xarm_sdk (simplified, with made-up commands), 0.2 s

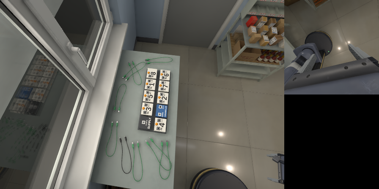R 197 -344 1053, 0 0 -100, 0 -100 0, 110. Base. Camera 897 -213 1935, 11 -36 -93, -96 -29 -1
arm.set_servo_cartesian([197.1, -344.2, 1052.8, 179.9, 0.0, -0.1])
arm.set_gripper_position(850)
base.move(0.0, 0.0, 0.0)

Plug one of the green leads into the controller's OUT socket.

arm.set_servo_cartesian([196.9, -344.7, 1052.5, 180.0, 0.0, -0.1])
base.move(25.6, -32.9, 0.6)
